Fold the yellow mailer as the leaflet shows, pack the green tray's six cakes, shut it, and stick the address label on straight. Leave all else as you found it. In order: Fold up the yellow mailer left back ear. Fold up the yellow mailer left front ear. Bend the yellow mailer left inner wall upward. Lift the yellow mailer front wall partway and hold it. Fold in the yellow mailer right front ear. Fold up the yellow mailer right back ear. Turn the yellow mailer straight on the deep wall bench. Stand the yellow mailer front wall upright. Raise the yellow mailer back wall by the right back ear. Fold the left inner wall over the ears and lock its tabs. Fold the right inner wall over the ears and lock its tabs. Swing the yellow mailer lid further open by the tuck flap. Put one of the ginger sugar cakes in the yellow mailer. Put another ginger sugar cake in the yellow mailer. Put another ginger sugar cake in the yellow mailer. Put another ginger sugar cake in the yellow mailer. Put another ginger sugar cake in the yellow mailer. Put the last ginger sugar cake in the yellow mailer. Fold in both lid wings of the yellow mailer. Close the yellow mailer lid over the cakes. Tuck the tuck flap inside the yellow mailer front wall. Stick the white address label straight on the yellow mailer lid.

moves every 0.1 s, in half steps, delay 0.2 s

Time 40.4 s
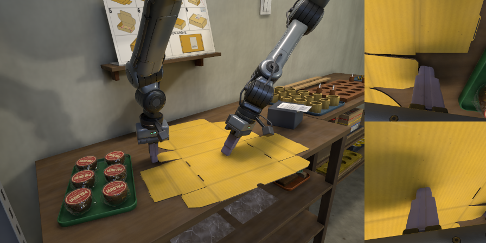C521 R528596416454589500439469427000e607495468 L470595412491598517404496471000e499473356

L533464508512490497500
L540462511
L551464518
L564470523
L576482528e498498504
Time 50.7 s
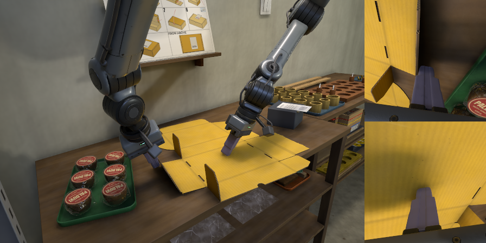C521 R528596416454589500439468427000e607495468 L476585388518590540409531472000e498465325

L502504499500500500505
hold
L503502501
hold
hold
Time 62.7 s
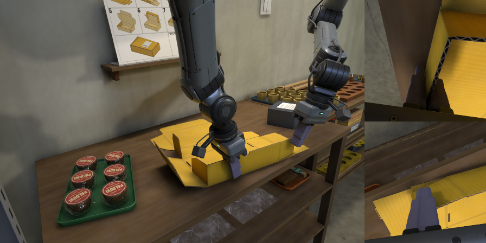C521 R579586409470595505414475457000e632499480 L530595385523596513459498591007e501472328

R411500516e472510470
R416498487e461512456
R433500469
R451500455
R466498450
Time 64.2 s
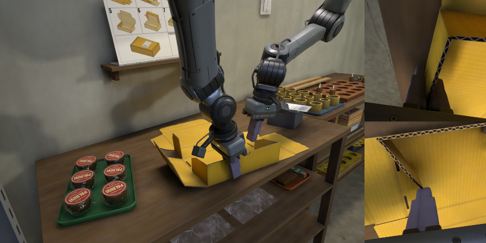C521 R551585420480598501414482453000e627502469 L530595385523597513459498591007e501472328

R566510598496494482500e545494531
R560516599496494482500e529490531
R545534595498494482500
R532546581499494487500
R516532549500496493500
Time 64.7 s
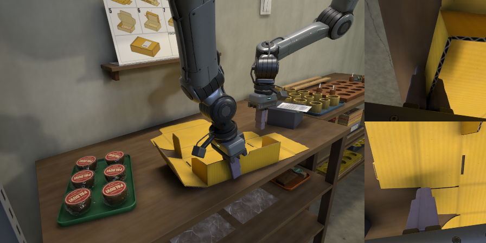C521 R566588445495600497415494448000e639501479 L530595385523597513459498591007e501472328

R507512519
hold
hold
R494512499
R488522496
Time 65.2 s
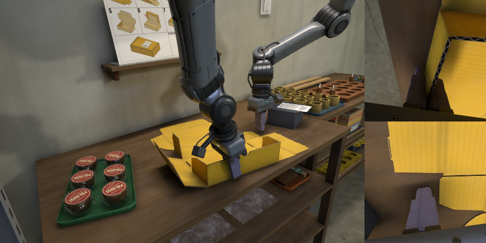C521 R570594456501600497416499445000e639500482 L530595386523597513459498591007e501472328

R482516495
R481504493
R484500493
R488498496501500502500
R490494495511500507500
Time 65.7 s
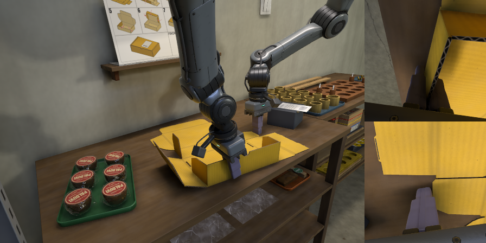C521 R567597455502600498416500445000e635500480 L530595386523597513459498591007e501471328

R491488494526500515500 L502516496
R495484492532506518500
R493478488531512519500
R492472486522518517500
R486466485511520514500
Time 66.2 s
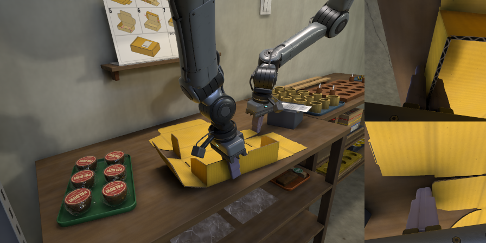C521 R565596456494599515415503448000e637500481 L529595386522597513458498591007e501471328

R479462482505512508500
R471460480
R456460475e478508481
R443464470
R433476464498500504500
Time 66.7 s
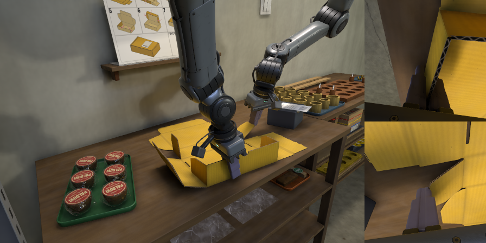C521 R561585453489595529409502459000e637500481 L529595386522597513458498591007e501471328

R436492469
R436506474
R436522474
R446538477
R461548482
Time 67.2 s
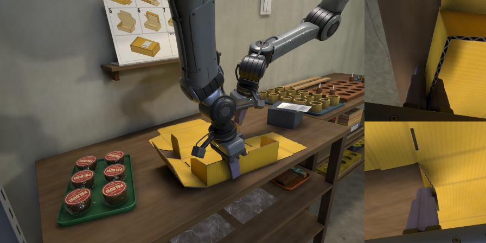C521 R543583444487595528409500459000e624501472 L529595386522597513458498591007e501472328

R478544490
R488536496
R496520500
R504502502
R519474519
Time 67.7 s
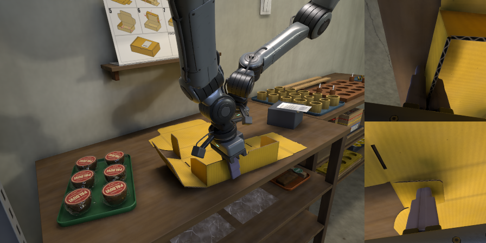C521 R535593441487595528409500459000e611499464 L529595386522597513458498591007e501472328

R532452539e546506547
R523454563
R508468573
R510486569
R519498557
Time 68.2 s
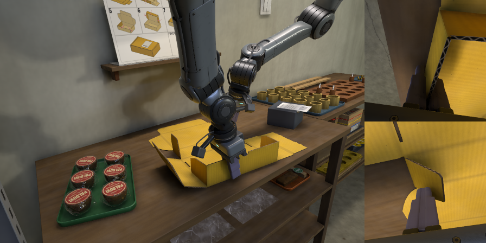C521 R539585451487595528409499459000e618499471 L529595386522597513458498591007e501472328

R517504532
hold
hold
R501500502
hold
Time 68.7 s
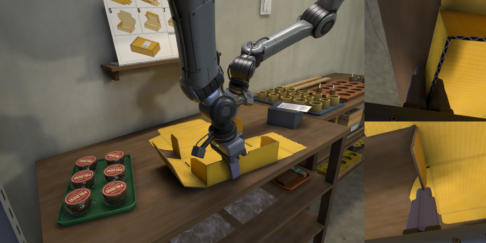C521 R541584460487595528409499459000e623499477 L529595386522597513458498591007e501472328

hold
R503500501
R504500502
hold
hold
hold
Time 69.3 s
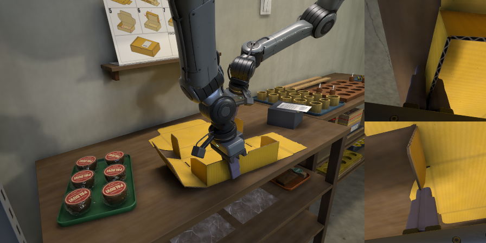C521 R541584460487595528409500459000e624499477 L529595386522597513458498591007e501472328

R496502500500498500500
R493500500500496500500
R501496487
R514494473
R518484468
R518474468
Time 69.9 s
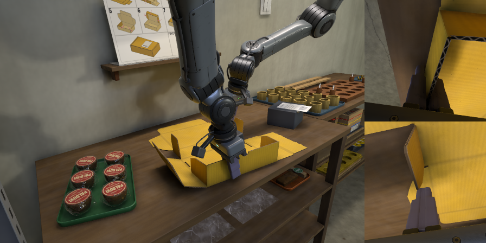C521 R540584460486595528409500457000e623499477 L529595386522597513458498591007e501472328

R522472456
R525476446
R527486441
R529494437
R531506436e501506483
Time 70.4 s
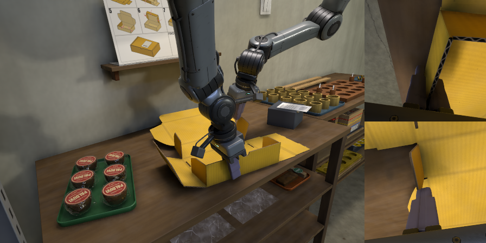C521 R545578451486595528409500458000e628501474 L529595385523597512460498592007e501472328

R529518441e496504486
R527528452e494502490
R526532462496500498500
R524526471486500492500
R525518475476500489500
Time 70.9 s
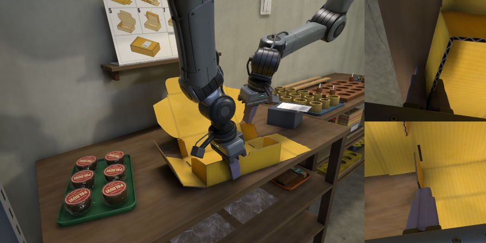C521 R551577434486595528409499458000e628503470 L529595385523597512461498592007e501472329

R529518463473500486500
R529520451473500486500
R520520464476500489500
R511518484480500491500
R505516497
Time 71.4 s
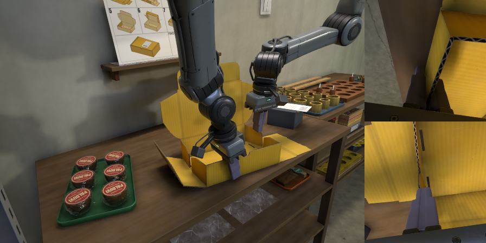C521 R558581424496600509410500457000e636507458 L529595385523597512460498592007e501472329

R506516501496500498500
hold
R507514503
hold
hold
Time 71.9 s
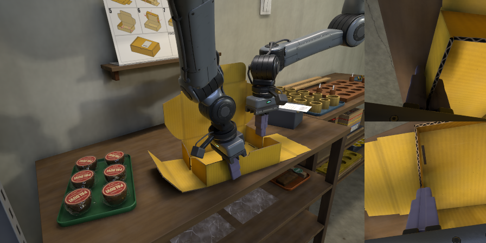C521 R559583422500600500410500457000e637507453 L529595385523597512460498592007e501472329

hold
L502506499502500499500
L502498496503500501510
L502496496503500501509
hold
